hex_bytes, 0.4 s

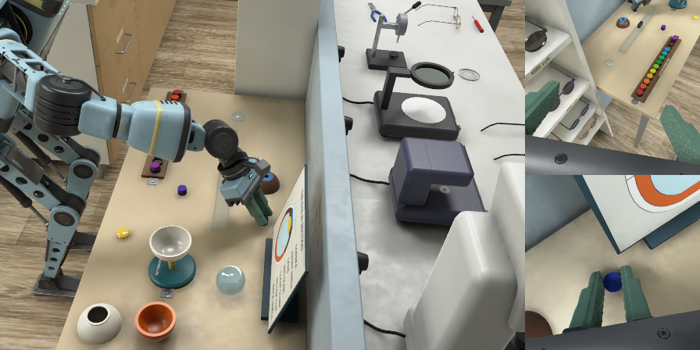R 67 897 857, 51 83 -22, -41 1 -91, 20. L -213 580 1514, 46 58 -67, -89 27 -37, 110. Base. Camera 1781, 5 67 74, 100 -7 0

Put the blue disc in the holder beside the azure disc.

87B7E668B7B17FE875E50800800800800800800000800800800
